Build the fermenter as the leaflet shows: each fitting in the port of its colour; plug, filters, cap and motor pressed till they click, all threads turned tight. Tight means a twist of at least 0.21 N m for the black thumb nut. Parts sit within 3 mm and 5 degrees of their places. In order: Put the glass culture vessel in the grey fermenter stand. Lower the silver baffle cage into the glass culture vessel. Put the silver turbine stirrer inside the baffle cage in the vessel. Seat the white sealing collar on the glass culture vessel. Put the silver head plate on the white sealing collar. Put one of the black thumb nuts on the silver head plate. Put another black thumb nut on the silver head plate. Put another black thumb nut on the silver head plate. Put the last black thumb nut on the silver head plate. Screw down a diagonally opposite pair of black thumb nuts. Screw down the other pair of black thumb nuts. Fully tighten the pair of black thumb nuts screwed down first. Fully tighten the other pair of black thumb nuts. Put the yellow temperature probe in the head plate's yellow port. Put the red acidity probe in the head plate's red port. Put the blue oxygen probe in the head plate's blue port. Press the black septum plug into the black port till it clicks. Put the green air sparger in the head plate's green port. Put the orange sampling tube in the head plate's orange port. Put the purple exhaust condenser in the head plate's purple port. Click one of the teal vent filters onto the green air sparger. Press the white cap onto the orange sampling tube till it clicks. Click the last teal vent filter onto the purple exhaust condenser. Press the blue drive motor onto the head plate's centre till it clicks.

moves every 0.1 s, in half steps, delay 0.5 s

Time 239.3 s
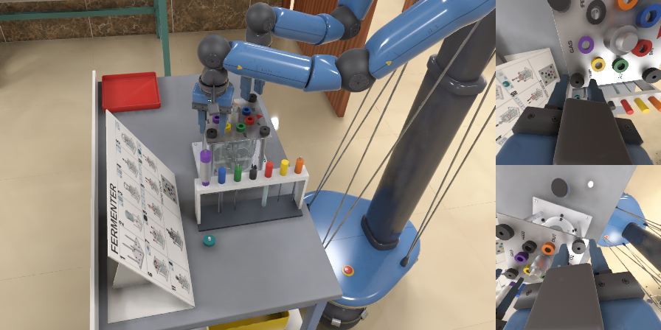C546 R516688503495600499571504570041e583653546 L493688460499600502600501493040e574637456

R476504583505424518500 L561500477524430515500
R477502582503424517500 L560500474522430519500
R478502578499424517500 L558500473518432523500
R481502577495424515500 L559500471515430526500
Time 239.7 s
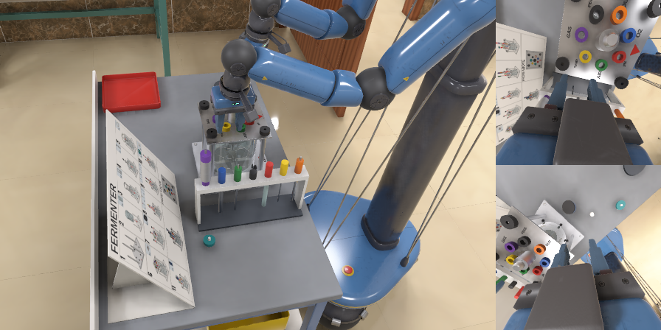C546 R512684519483599502526503597041e590655552 L505684456490597520591501542040e591648451

R483502571493430515500 L559498467512430527500
R485502563492438512500 L559498467507432527500
R487502549494452508500 L556498468504436526500
R492502533495468506500 L549498469500444524500
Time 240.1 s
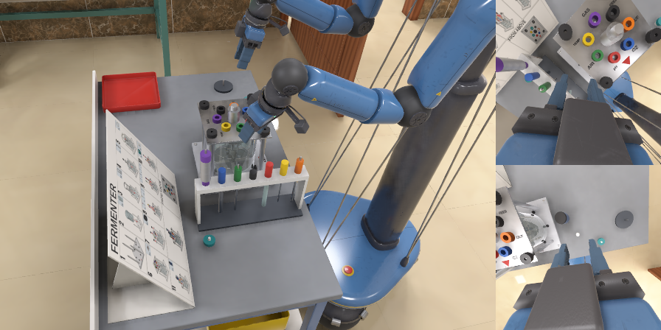C546 R506685537472596490468501595041e597656558 L519683451464590524557500582040e618656452

R497500516497484503500 L537498477498458519500
R498500504500494500500 L527500484499472513500
R499500497 L513500490499486506500
hold
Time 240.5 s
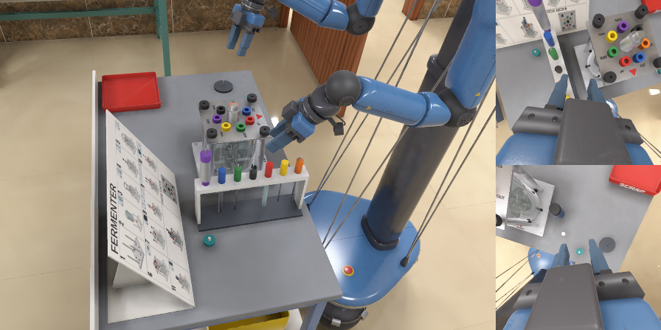C546 R503685552473591470426500568041e594656561 L532683444439579505508500600040e646655458

hold
hold
hold
hold
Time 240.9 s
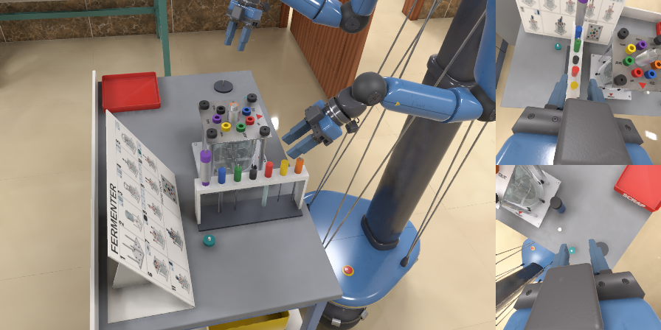C546 R502685556475590465419500559041e592656561 L539683439431571487481500598040e658652458

hold
R501500498
hold
hold
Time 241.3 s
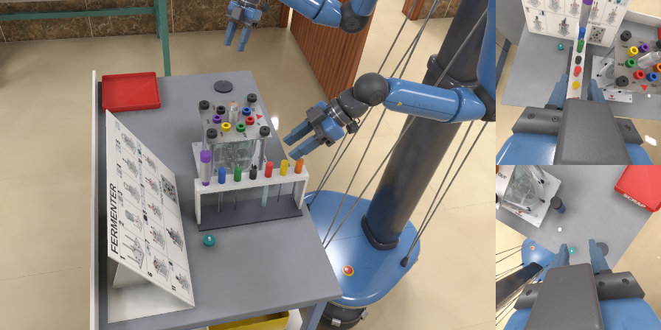C546 R502685555475590466419500559041e592656561 L539683439431571485479500598040e658652458

hold
L496522498498498499486
L490546498
L488558497
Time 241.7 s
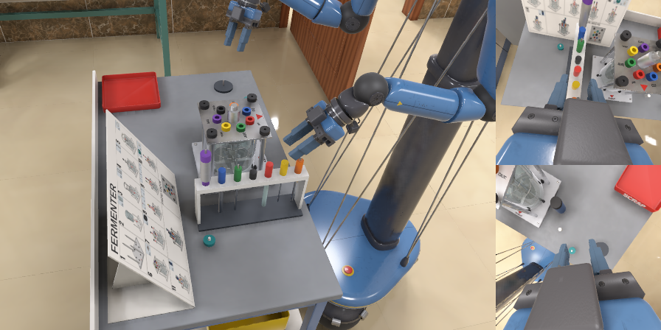C546 R502685555475590466419500559041e592656561 L539683439431571485479500598040e658652458

L488558497
L490546498
L494530499
L498514499
L500504500
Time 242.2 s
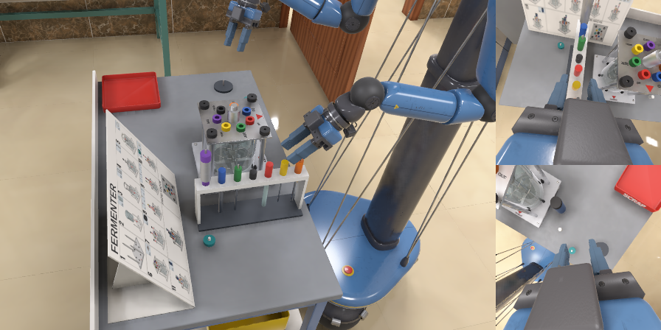C546 R502685555475590466419500559041e592656561 L538688439431571484478500598040e657652458

hold
hold
L500500500500500500474
hold
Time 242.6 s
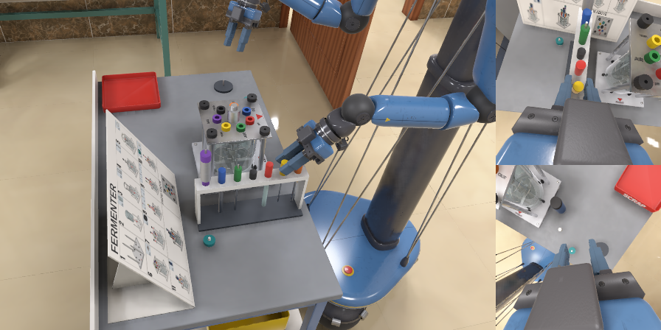C546 R502686555475591466419500559041e592656561 L536698438431571484478500598026e655653458

hold
hold
hold
hold
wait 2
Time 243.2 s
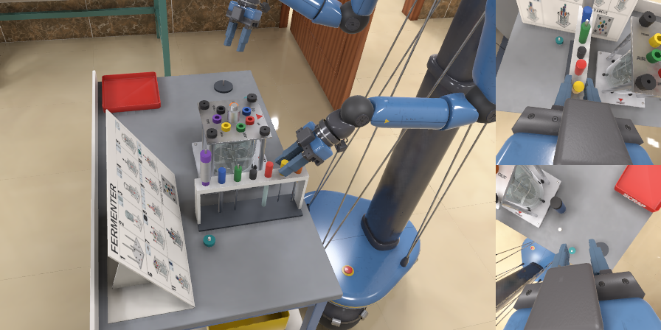C546 R502686555475590466419500559041e592656561 L535699438431571484478500598020e655653458

L500474500
L500448500
L502426501
L500408500
L500402500
L497404501
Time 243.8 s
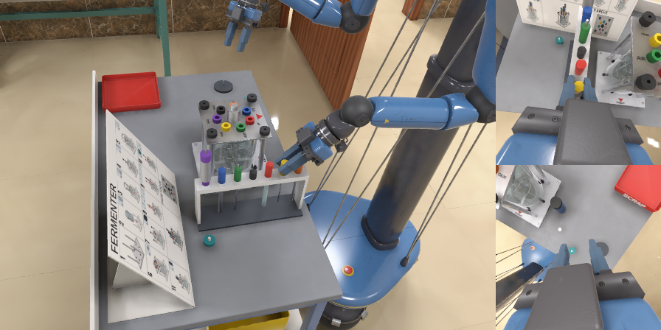C546 R502686555475590466419500559041e592656561 L536698438431571484478500598018e655653458

L487416510500506500500
L474432519500514500500
L453448536500524500500
L434460554500530500500
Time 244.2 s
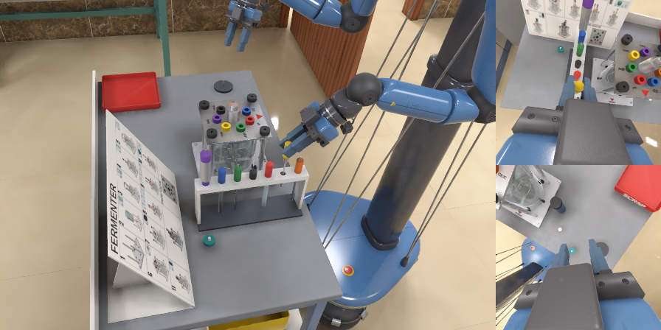C546 R502685555475590466419500559041e592656561 L536678438431571484478500598018e654653457

L424470562500532500500
L421474563500532500500
L423476564500534500500
L426480563500534500500
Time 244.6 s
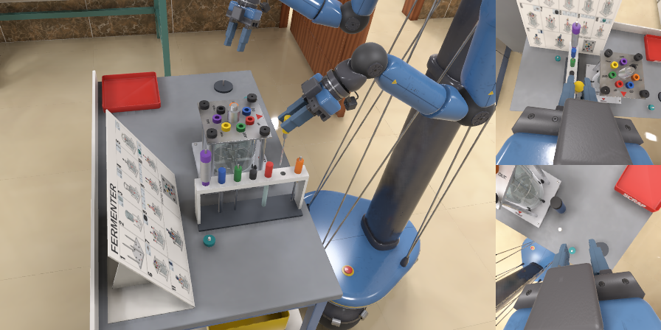C546 R502685555475590466419500559041e592656561 L532663442430571489485500599018e647655456

L432488559500530500500
L440496550500524500500
L457500538502518501500
L471504526502514501500
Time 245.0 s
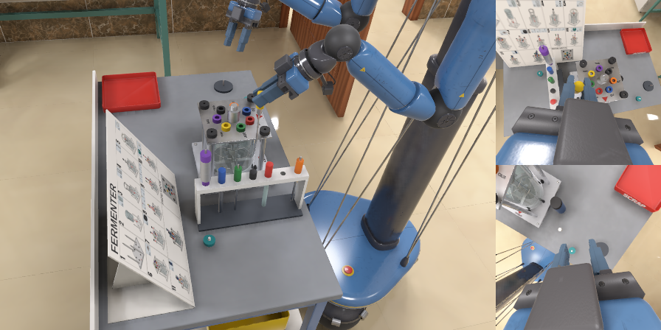C546 R502686555475591466419500559041e592656561 L515657455430571506510501600018e627656454

L486502511
hold
L503500499
hold
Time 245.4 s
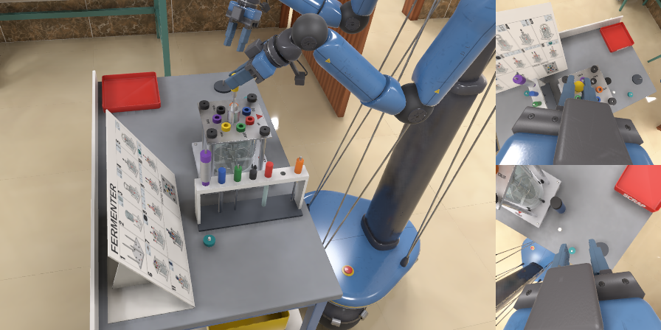C546 R502686555475591466419500559041e592656561 L500655467433571521531501595018e610654455

L500502500
L500518500
L500538500
L500556500
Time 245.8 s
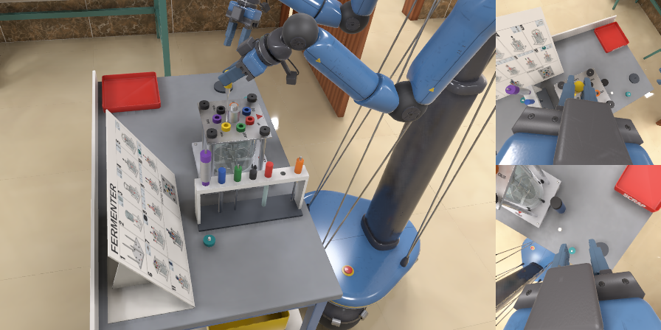C546 R502686555475590466419500559041e592656561 L498655470434571524535500594018e606653455

L501566498
L503570499
L503566499
L502560501
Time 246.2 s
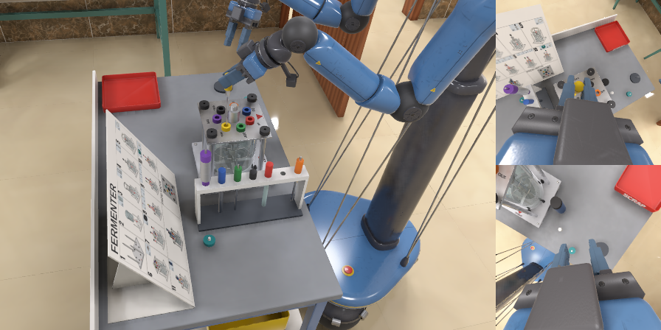C546 R502686555475590466419500559041e592656561 L498660470434571524535500594018e608654455

L500550500
L500542500
L500534500
L502524501
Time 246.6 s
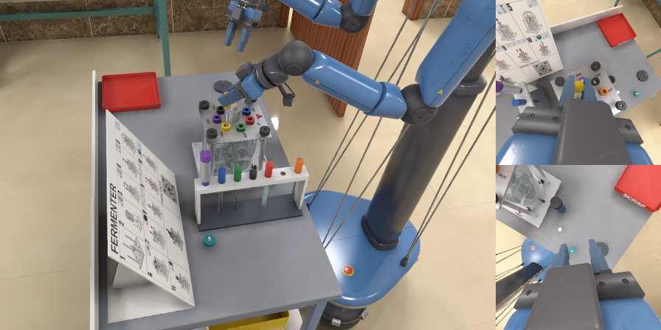C546 R502685555475590466419500559041e592656561 L498673470434571524535500594018e612655455

L503516499
L501508498
hold
hold
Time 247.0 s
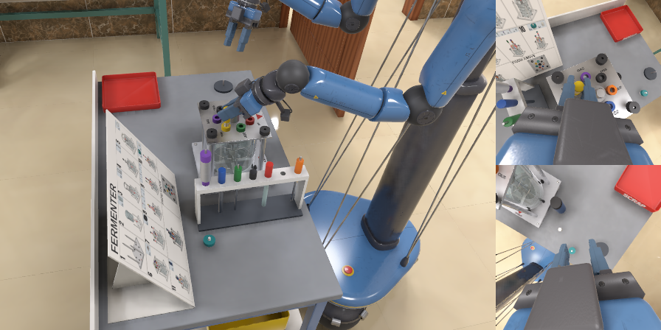C546 R502686555475590466419500559041e592656561 L498685470434571524535500594018e616655455

hold
L500502500498500499510
L500502500498500499508
hold
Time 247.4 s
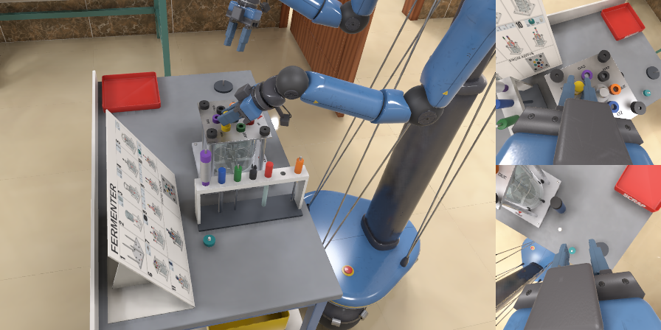C546 R502685555475590466419500559041e592656561 L498687470434571524535500594018e616655455

hold
hold
L500500500
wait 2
L505474498
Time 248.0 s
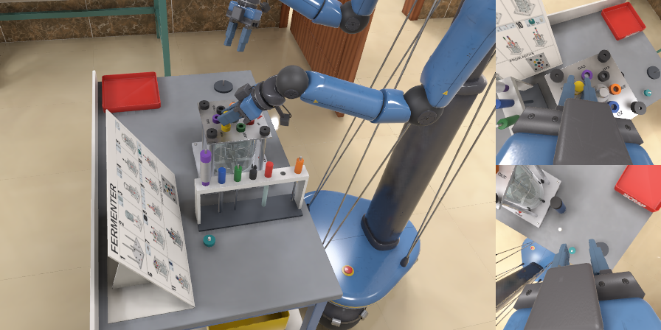C546 R502686555475590466419500559041e592656561 L498687470434571524535501594025e616655455

L514450493
L528452477500494500500
L540466459500486500500
L556486439502482501500
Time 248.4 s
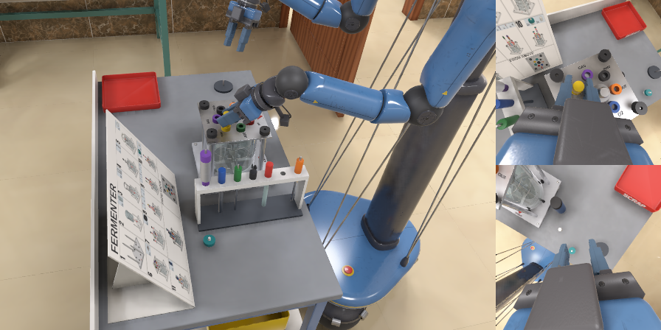C546 R502686555475590466419500559041e592656561 L498687470434571524535501594026e616655455

L567504425502480501500
L573514421500478500500
L572518423500476500500
L564518430500478500500
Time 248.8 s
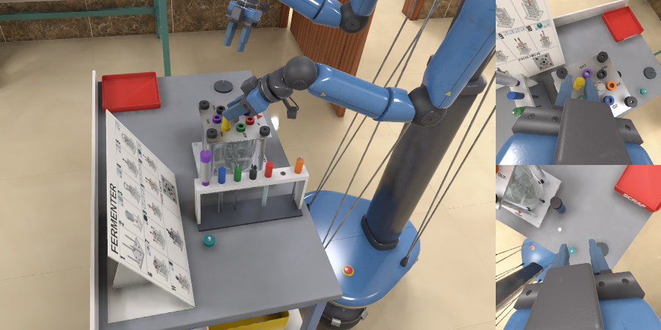C546 R502686555475590466419500559041e592656561 L502679466433571521532501595026e618656454

L556516438500482500500
L544514452498486499500
L530510467498490499500
L514506484
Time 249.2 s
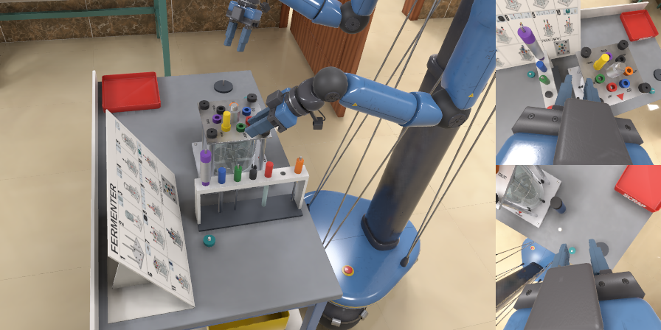C546 R502685555475590466419500559041e592656561 L517679450430571511516500599026e633656455

L504502495500498500500
hold
hold
L496520500
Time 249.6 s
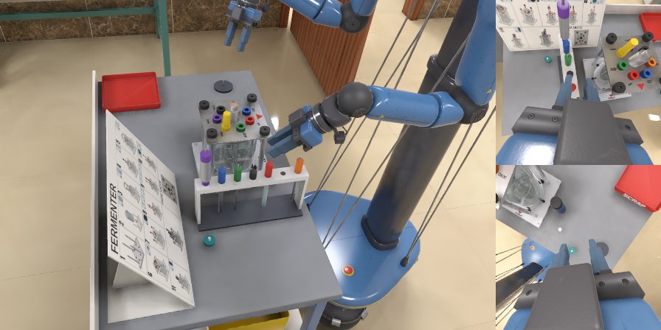C546 R502685555475590466419500559041e592656561 L529683437430571502503500600026e645655459

L489544500
L487556501
L487556501
L489546500
L494530499
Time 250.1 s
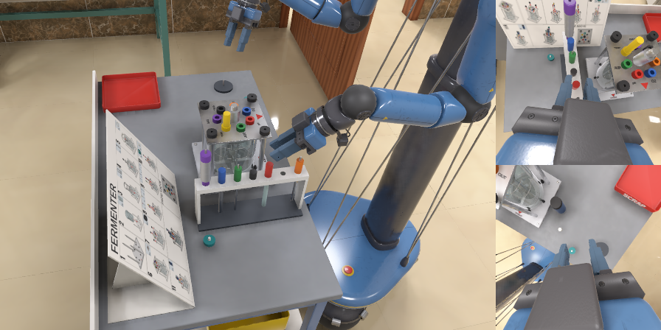C546 R502686555475590466419500559041e592656561 L529683437429571501502500600026e646655459

L497514501
hold
hold
hold
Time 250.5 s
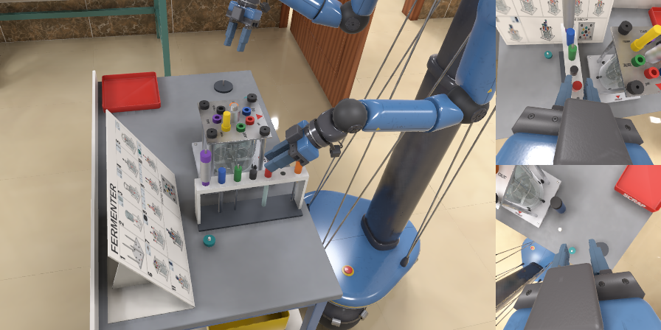C546 R502686555475590466419500559041e592656561 L526696437430571502503500600026e644655459

L500500500500500500475
hold
hold
hold
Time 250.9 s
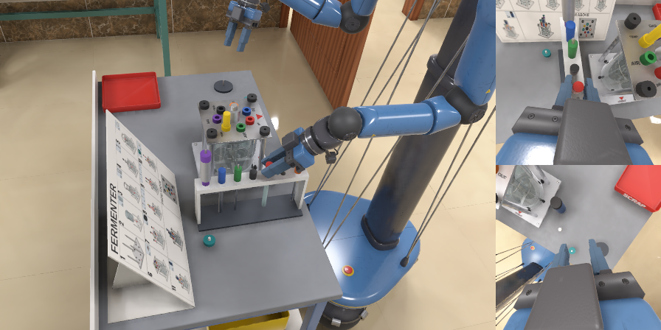C546 R502685555475590466419500559041e592656561 L526698437429571501502500600026e644655458

hold
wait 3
L501472498
L500440500
L500414500
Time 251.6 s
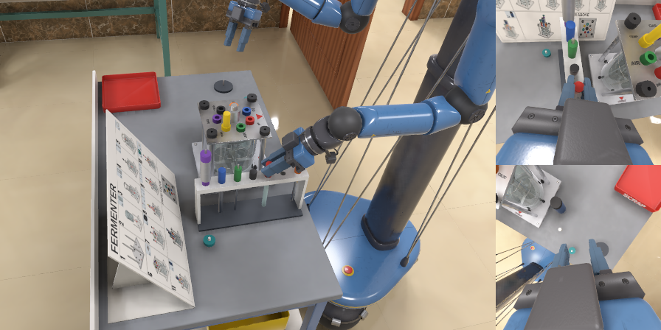C546 R502686555475590466419500559041e592656561 L526698437429571502502500600018e644655458

L500398500
L500392500
L498394504
L494406519
L487420540
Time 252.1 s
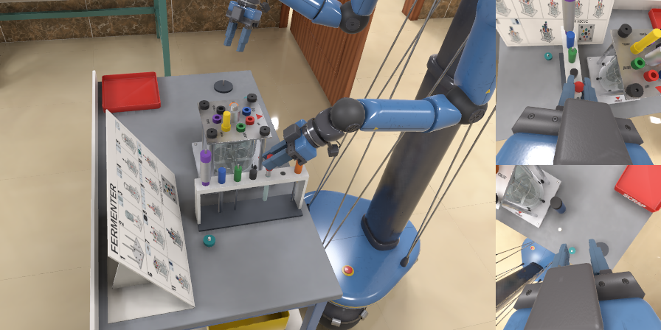C546 R502686555475590466419500559041e592656561 L526687437429571501502500600018e643655458

L480436565500502500500
L474448587
L469460598
L469470600
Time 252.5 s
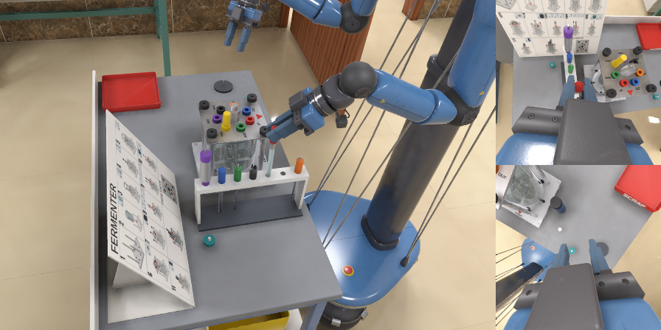C546 R502686555475590466419500559041e592656561 L525664438429571501502500600018e637656456

L471488594502502501500
L475502585502504501500
L482508564
L489508543
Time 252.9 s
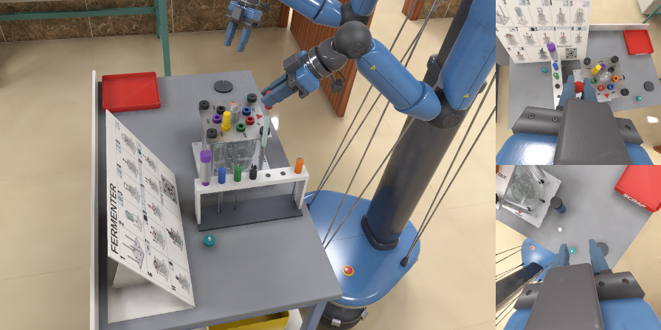C546 R502685555475591466419500559041e592656561 L520653456430571501503501600018e627656454

L495504522
hold
hold
hold
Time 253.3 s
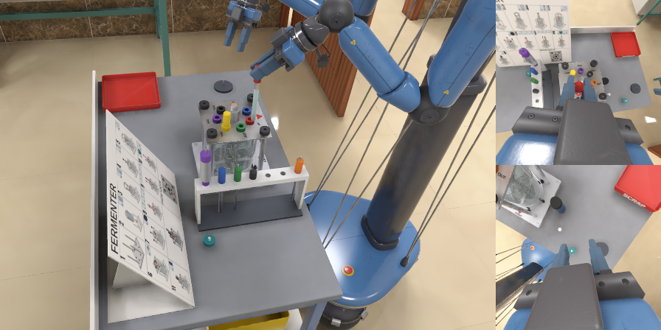C546 R502686555475591466419500559041e592656561 L514652474429571503504500600018e620656457

L501520498
L501542498
L501560498
L503572499
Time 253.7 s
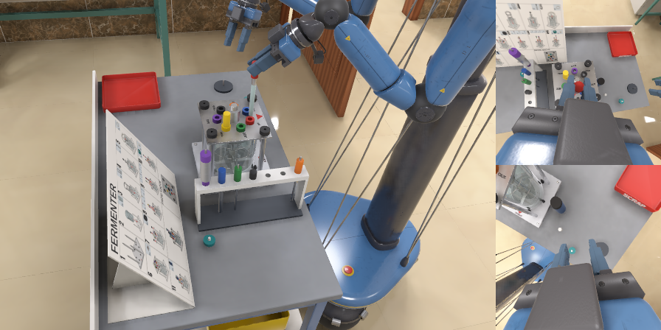C546 R502686555475590466419500559041e592656561 L514653477429571503505500600018e619656458

L503576499
L502572501
L502564501
L500556500
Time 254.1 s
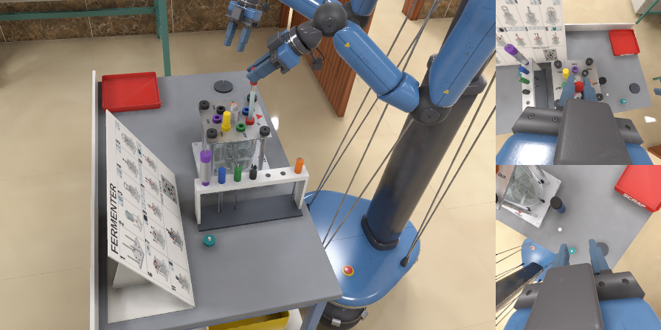C546 R502686555475590466419500559041e592656561 L513659477429571503505500600018e621656457

L501546498
L503536499
L502526501
L502518501
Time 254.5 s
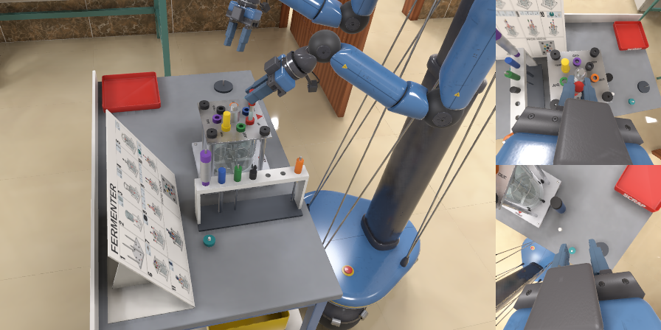C546 R502685555475590466419500559041e592656561 L514677477429570503504500600018e630656455

L502508501
hold
hold
L501502498498500499510
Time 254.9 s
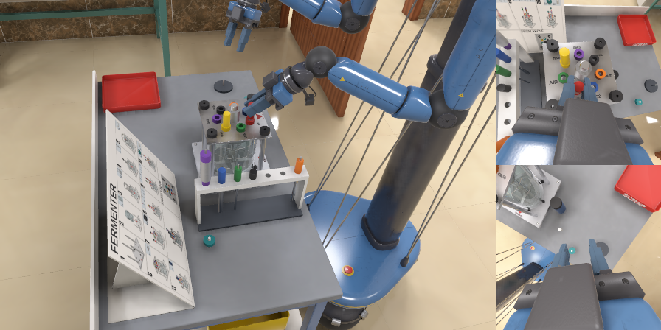C546 R502686555475590466419500559041e592656561 L513685477429570503505500600018e631656454

L501502498498500499508
hold
hold
L500500500
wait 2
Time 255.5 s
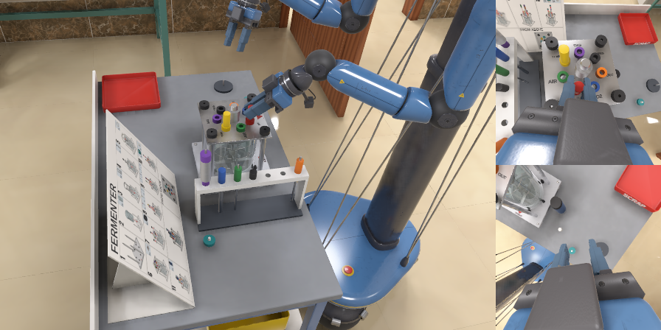C546 R502686555475590466419500559041e592656561 L513687477429570503505501600018e631656454

hold
L506476501
L510454498
L503448484500496500500
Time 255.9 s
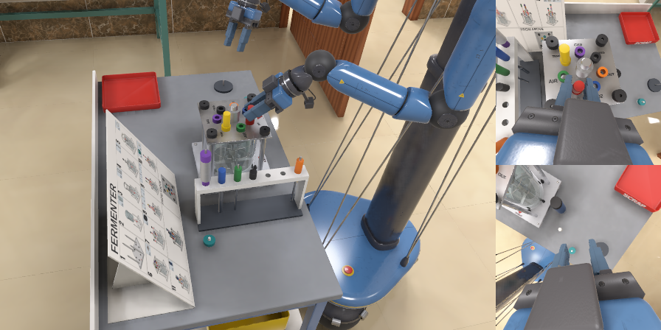C546 R502686555475591466419500559041e592656561 L514687477429571503505501600026e631656454

L493456466500492500500
L482472442500488500500
L473490418500486500500
L468506405500484500500
L469516403500484500500
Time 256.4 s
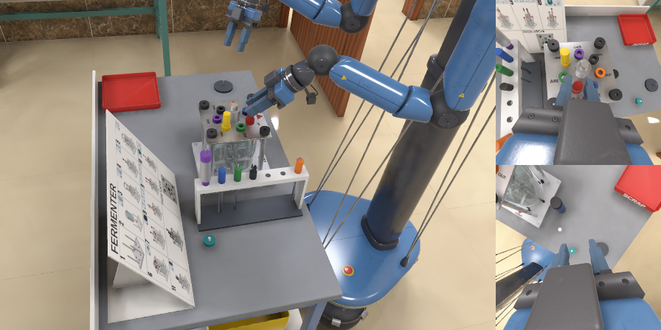C546 R502686555475590466419500559041e592656561 L515682477429571503505501600026e632656454

L471520404500484500500
L472520406500484500500
L472518415500484500500
L476518426499486502500
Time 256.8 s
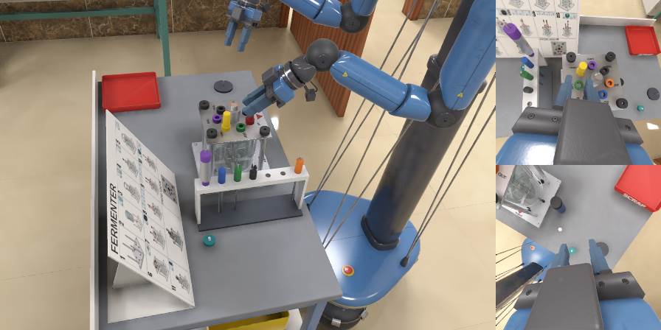C546 R502685555475590466419500559041e592656561 L510676462429571496495501600026e627656455

L483512444499490502500
L490508463498494499500
L495504482
L500502496500498500500
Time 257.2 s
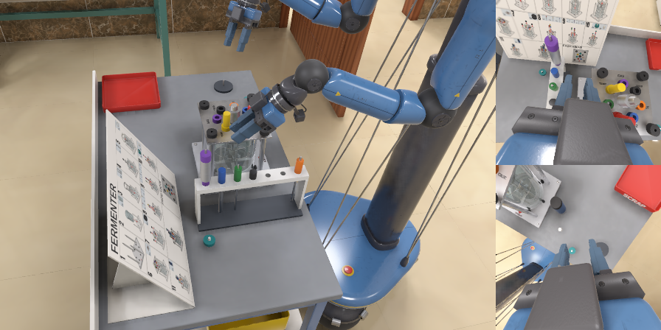C546 R502685555475590466419500559041e592656561 L504680441431571488483500599026e621656454

hold
hold
L496520500
L489544500
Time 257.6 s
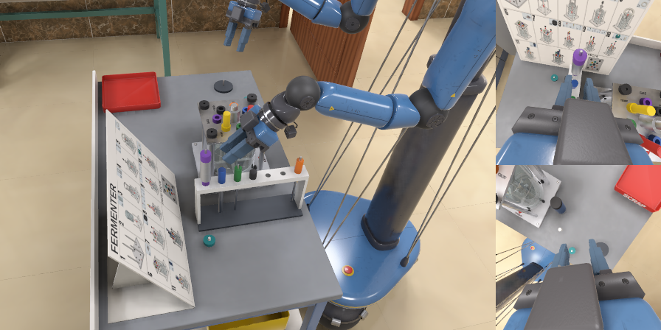C546 R502686555475590466419500559041e592656561 L500683430431571484477500597026e618656453

L486556498
L486556496
L490544498
L494530499
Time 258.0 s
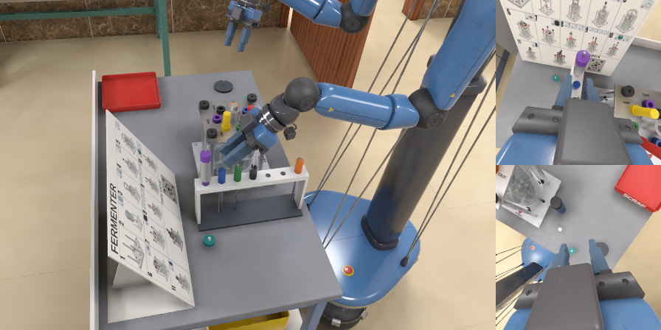C546 R502685555475590466419500559041e592656561 L500683429431571483476500597026e618656452

L498514499
hold
hold
L502500501
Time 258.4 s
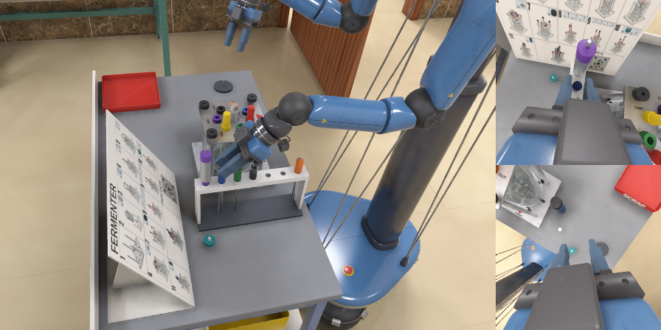C546 R502686555475591466419500559041e592656561 L497696429431571483476500597026e616655452

L500500500500500500475
hold
hold
hold
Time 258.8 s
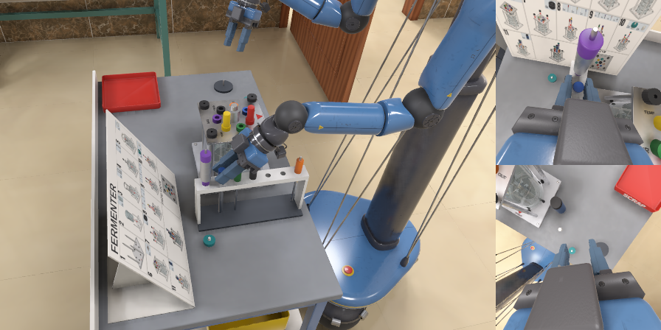C546 R502685555475590466419500559041e592656561 L497698429431571483476500597026e616655452

hold
hold
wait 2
L500474500
L500446500
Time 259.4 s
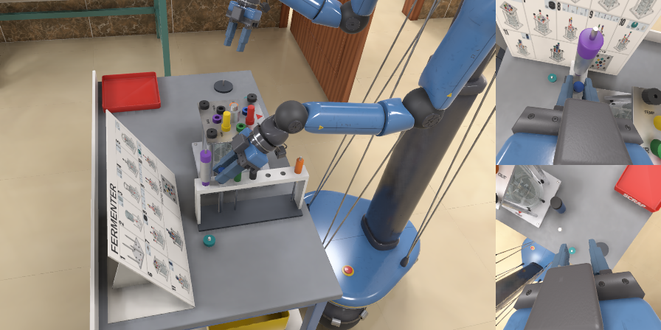C546 R502686555475590466419500559041e592656561 L496698429431571483476500597018e616655452

L502420501
L502404501
L500398500
L499398502
L501406512
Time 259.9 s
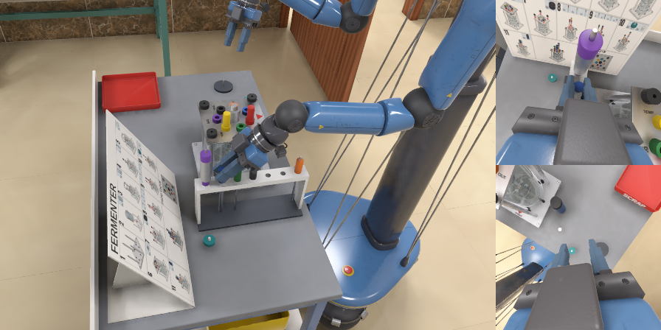C546 R502686555475591466419500559041e592656561 L496696429431571483476500597018e616655452

L506418525
L513432550500498500500
L519442574500496500500
L522450589500496500500
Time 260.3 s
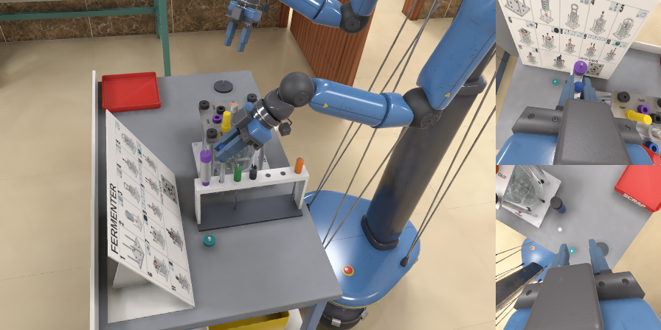C546 R502686555475590466419500559041e592656561 L497677429431571483476500597018e613655452

L523456591500496500500
L522460593500496500500
L522462593500496500500
L524464594
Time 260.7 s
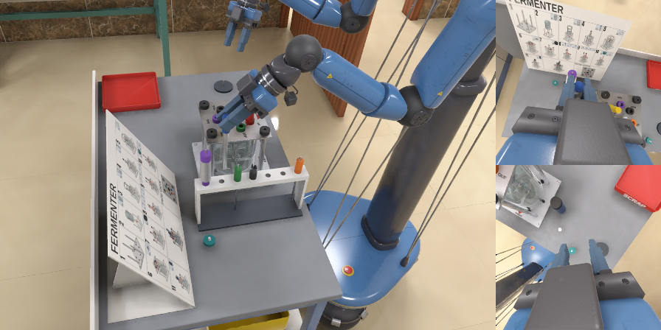C546 R502686555475591466419500559041e592656561 L498658435432571483476500597018e609654452

L524468594500498500500
L523480591500496500500
L520498583500496500500
L515526564
